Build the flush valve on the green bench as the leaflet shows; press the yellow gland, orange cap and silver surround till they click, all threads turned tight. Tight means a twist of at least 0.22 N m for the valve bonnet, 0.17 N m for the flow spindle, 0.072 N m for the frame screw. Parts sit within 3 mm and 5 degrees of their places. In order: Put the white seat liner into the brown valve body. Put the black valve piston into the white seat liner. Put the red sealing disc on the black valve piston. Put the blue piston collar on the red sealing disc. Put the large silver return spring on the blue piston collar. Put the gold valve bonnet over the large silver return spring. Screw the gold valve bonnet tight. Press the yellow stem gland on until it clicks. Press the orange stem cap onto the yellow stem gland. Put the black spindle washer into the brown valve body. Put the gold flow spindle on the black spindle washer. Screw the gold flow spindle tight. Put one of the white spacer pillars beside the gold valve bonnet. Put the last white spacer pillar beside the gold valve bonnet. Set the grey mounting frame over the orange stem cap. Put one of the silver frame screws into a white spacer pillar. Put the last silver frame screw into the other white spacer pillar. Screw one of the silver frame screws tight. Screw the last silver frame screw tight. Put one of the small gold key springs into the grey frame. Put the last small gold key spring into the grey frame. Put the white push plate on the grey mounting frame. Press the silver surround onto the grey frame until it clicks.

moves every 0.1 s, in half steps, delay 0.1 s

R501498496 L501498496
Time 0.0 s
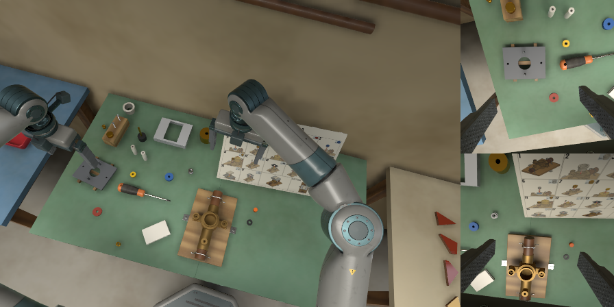C563 R522688345500600500596500471128e576635280 L400700341500600500596500471128e362633264

R501496496 L501494496
R501490496e493496502 L501488496e503492505
R501480496e493486502 L501480498e503482505
R501470496e495474503 L501470498e503470505
R503460497e495464503 L501460496e503460505
R503450497e493456502 L503448497e503450505
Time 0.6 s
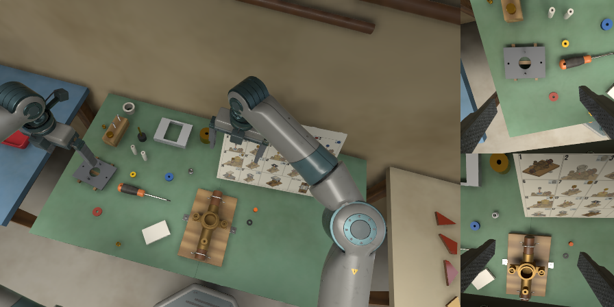C563 R522685345500600500596500471128e575632280 L400697341500600500596500471128e362631264

R503440497e491450502 L503438497e505444505
R501430496e487446501 L503428497e505438503
R501432496e489446501 L501432496e505440503
R501438496e491448502 L501438496e503442505
R501440496e491448502 L501440496e503442505
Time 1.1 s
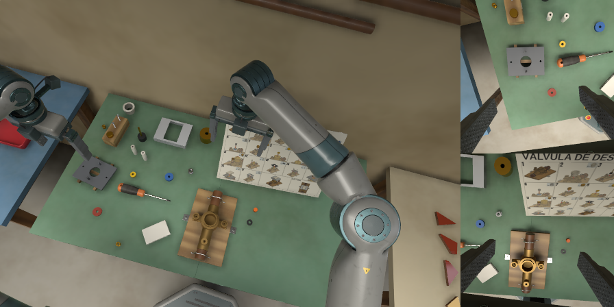C563 R522673345500600500596500471128e575622280 L400685341500600500596500471128e363620264

R502442499e493448502 L501442498e503444505
R503442497e493448502 L501442498e503444505
R503444497e493450502 L501444496e503446505
R501446496e493452502 L501446496e503446505
R501444496e493450504 L503442497e503446505
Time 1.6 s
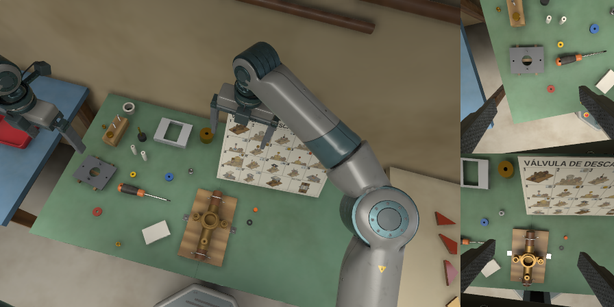C563 R522662345500600500596500471128e575611280 L400674341500600500596500471128e363609264

R501444496e493448504 L503442497e502444507
R501440496e493446502 L501440496e503442505
R503442497e493448502 L501442496e503442505
R503442497e493448502 L501442496e503444505
R503440497e493448502 L501440496e503442505
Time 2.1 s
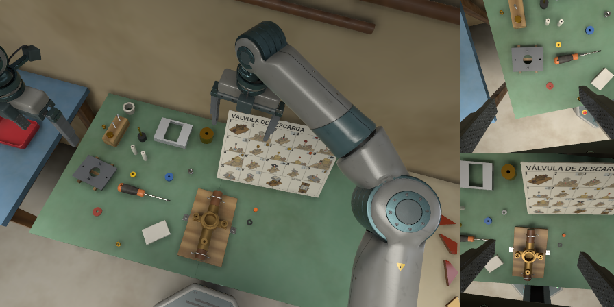C563 R522651345500600500596500471128e575599280 L400663341500600500596500471128e362598264

R501438496e491446502 L503438497e503442505
R501440496e493448504 L501440496e503442505
R501440496e493446504 L503438497e503442505
R501440496e493446504 L501440496e503440505
R501438496e493444502 L501436496e505438505
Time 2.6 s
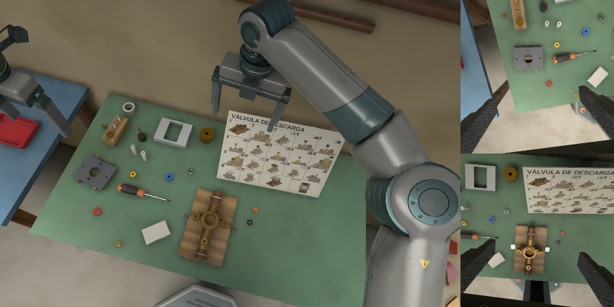C563 R522639345500600500596500471128e575588280 L400651341500600500596500471128e362587264

R501438496e493444502 L501438496e505438505
R503438495e493444502 L501436496e505438505
R503438495e493446502 L503438497e505440505
R503440497e491448502 L503438497e505442505
R501444496e491450504 L503442497e502444507
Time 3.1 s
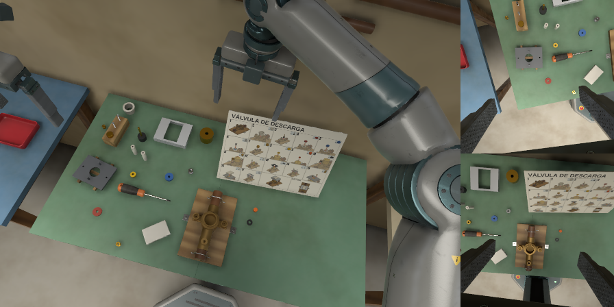C563 R522627345500600500596500471128e575576280 L400639341500600500596500471128e362575264

R501444496e491448504 L501442496e502444507
R501444496e493448504 L501442496e502444507
R501446496e495448505 L501444496e502444507
R503452497e497450505 L501452496e500446506
R503462495e495462505 L501462496e502456507
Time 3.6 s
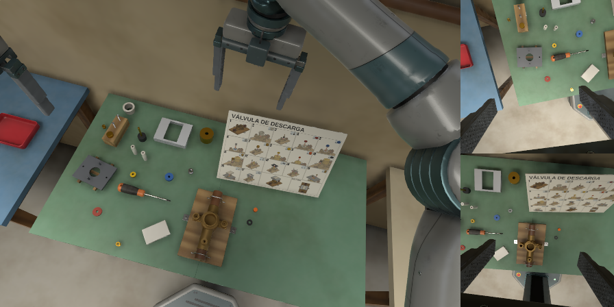C563 R522616345500600500596500471128e575565280 L400628341500600500596500471128e362564264

R503472495e495476503 L501472496e502470507
hold
hold
hold
hold
R501496496 B501502500
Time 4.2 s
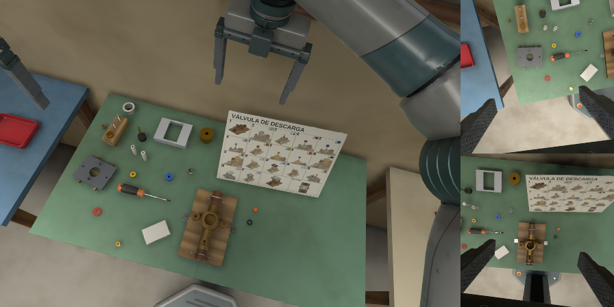C563 R522612345500600500596500471128e576559280 L400624341500600500596500471128e362558264

B504510498
B509520496
B513531494
L492506506 B517540493
B520547492
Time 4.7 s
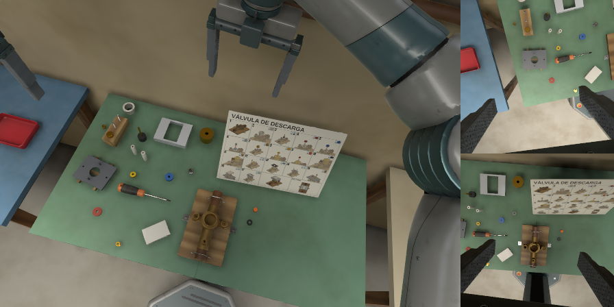C563 R517612351500600500595500469128e570559285 L395623348500600500595500469128e357558271

B522551491
B523554490
B523554490
B522551490
L506494493 B520546491
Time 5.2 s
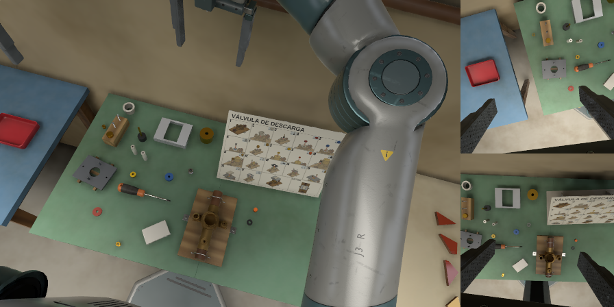C563 R498612371500600500594500466128e551559302 L376625373500600500594500466128e337558295

B518540493
B514532494
B509523496
B505512498
hold
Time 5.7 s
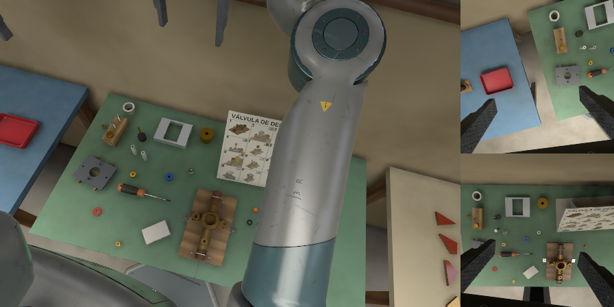C563 R488613384500600499593499464128e539559314 L366625388500600499593500464128e324558313

hold
hold
hold
hold
hold
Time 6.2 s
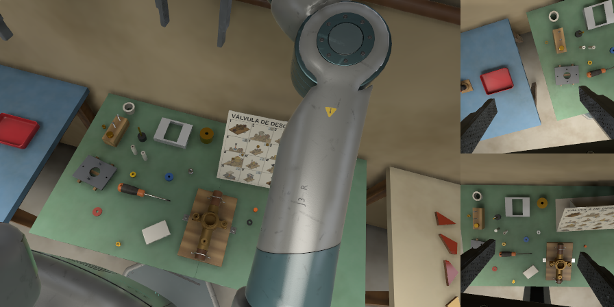C563 R489612383500600500593500464128e538559315 L367624387500600500593500464128e323558314

hold
hold
hold
hold
hold
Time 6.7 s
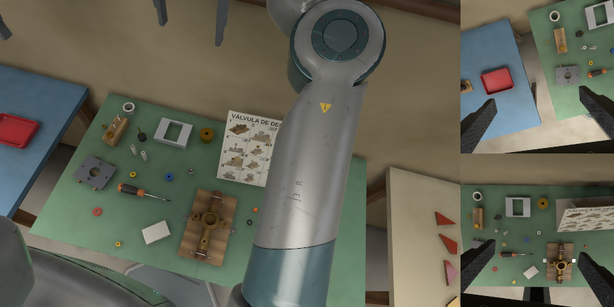C563 R488612384500600500593500464128e538559315 L367624388500600500593500464128e323558314

hold
hold
R501498496 E490505
E465518
E435534
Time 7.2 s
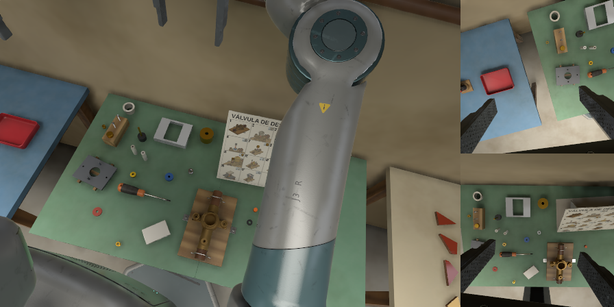C563 R488612384500600500593500464128e537559315 L366624388500600500593500464128e323558314

E416545
E417544
E441531
hold
hold
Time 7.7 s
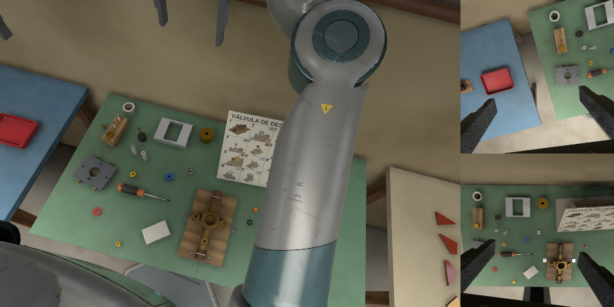C563 R488612384500600500593500464128e538559315 L367624388500600500593500464128e323558314

hold
hold
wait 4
L497502495500498500500
L490506494502496498500
L484514493501492496500
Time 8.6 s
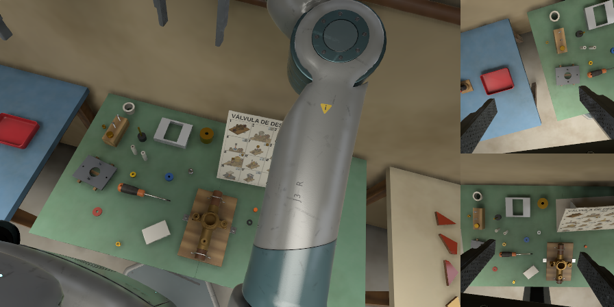C563 R488612384500600500593500464128e538559315 L366624388500600500593500464128e323558314

L476522493501490494500e482524492
L472532492500486492500e479530490
L465540492500484492500e475538487
L465550490500480490500e470550486
L465560490499478488500e466562485
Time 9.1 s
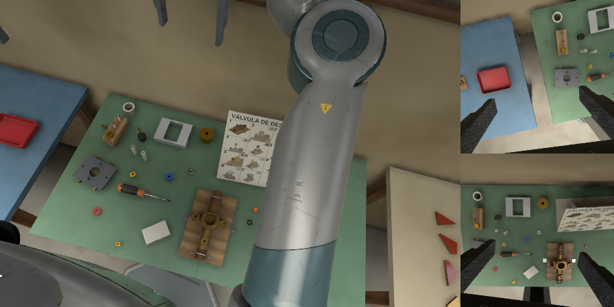C563 R488612384500600500593500464128e538559315 L362629387505600500596496471128e319563311

L468574487497478486500e466572485
L475584487496478484500e466582487
L483596488496478482500e469590491
L495606489496478482500e472598492
L508616488494478481500e477608497
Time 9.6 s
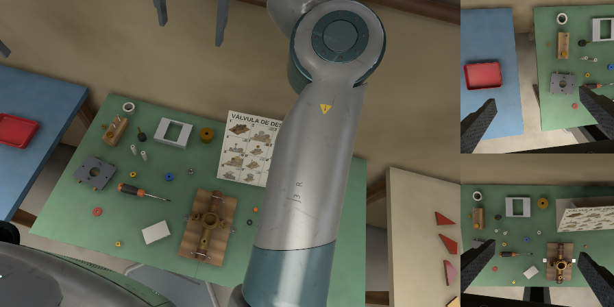C563 R488612384500600500593500464128e538559315 L355644386515599500598485486128e311579307

L522624489492480483500e485616507
L536632488490484484500e491622514
L549640489489490486500e501632524
L565646487489496488500e514638534
L579646488488500491500e526638543
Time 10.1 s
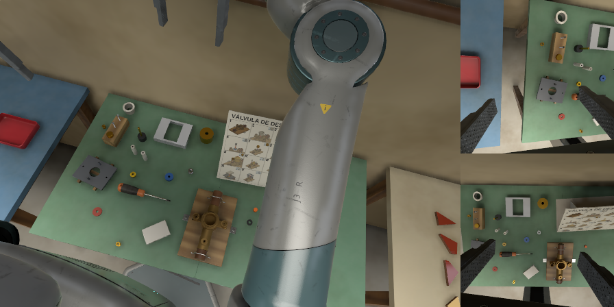C563 R488612384500600500593500464128e538559315 L359670385527596497596473500128e308599308

L596644490488504494500e536628549
L613636491491508496500e548620559
L630628493493514497500e561610568
L642616492494518499500e570600574
L650606492496522501500e583588584
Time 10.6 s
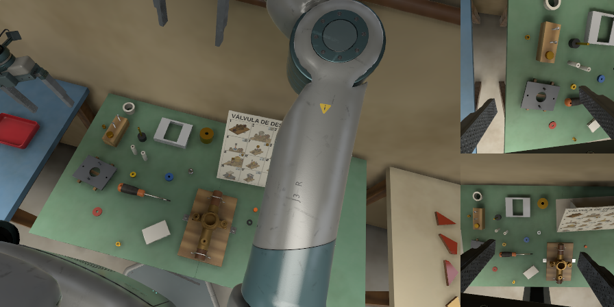C563 R488612384500600500593500464128e538559315 L378699383531594488595469500128e315624317

L654592493498524502500e590574586
L654580493501526504500e596560587
L652566494504528507500e600548586
L647554495508530508500e604534587
L641544496510530510500e606522585
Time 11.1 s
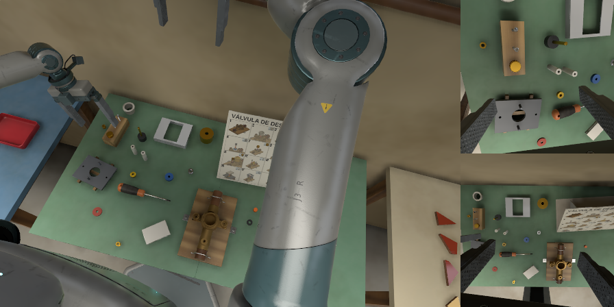C563 R488612384500600500593500464128e538559315 L408718382527594481594470485128e332638334

L631534499513530511500e605510581
L619524501513530511500e604498577
L608516504515528513500e600488571
L595510505515528513500e597484564
L586506507517526512500e591480557
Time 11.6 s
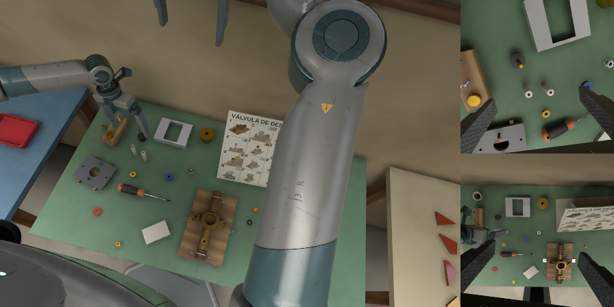C563 R488612384500600500593500464128e537559315 L433725382516597484591479463128e352640349

L574502508517524512500e585476550
L562500510517522512500e578474544
L554496510515520511500e570474537
L543494511514518509500e561476531
L537494508512514508500e551476525
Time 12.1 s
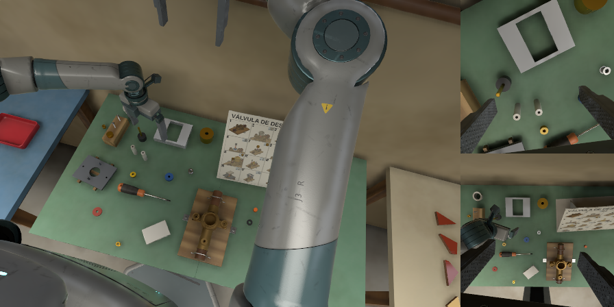C563 R488612384500600500593500464128e537559315 L448727384505600493584492447128e368636359

L528494506510512506500e541482519
L519494504507508505500e534486515
L513494503505506503500
hold
hold
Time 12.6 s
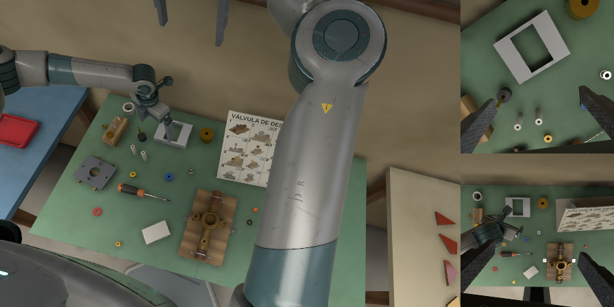C563 R488612384500600500593500464128e537559315 L453726386501600499580499440128e376632363

hold
hold
hold
L501498496
L503496493
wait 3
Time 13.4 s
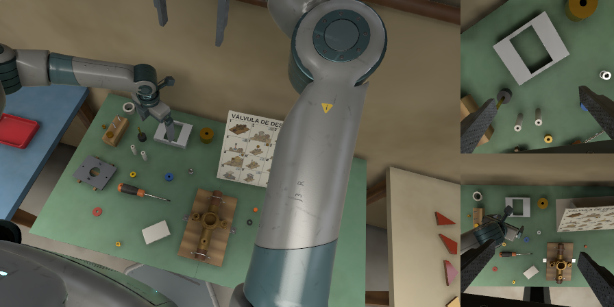C563 R488612384500600500593500464128e537559315 L454726386500600500580499440128e376631363

R517518486 L483506516500500502460
R535538474 L463518537500500502460
R560566458 L439532563500500502460
R578586445 L420542582502500500483
R587600439e619542475 L409548595502500500500
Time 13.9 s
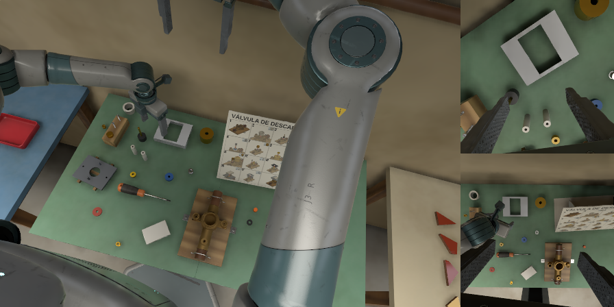C563 R492617381500600500593500464128e545561314 L449728391500600499580500440084e375632362

R590606434e616544469 L404550600
R590606434 L400552601
R589606432 L400552601e511526495
R592608434 L400550601e525524500
R592606434 L403550598
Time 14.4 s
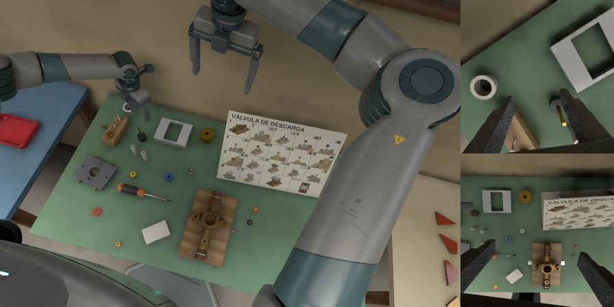C563 R509638369500600500593500464128e568569307 L431739411500600499580499440071e371636360

R593608433 L417542585
R592606434 L437532566
R592608434e583560448 L460518540
R590606434e578558445
R590606434e571558445
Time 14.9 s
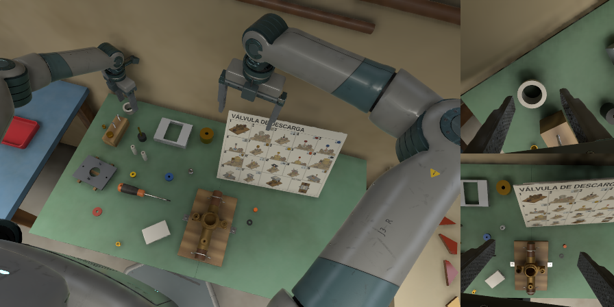C563 R528660357500600500593500464128e588580297 L415747427500600499580499440071e378641360

R590608434e572562438 L498498498
R592608434e564564440
R592608434e561566437
R590608434e559564433
R590606434e556562430
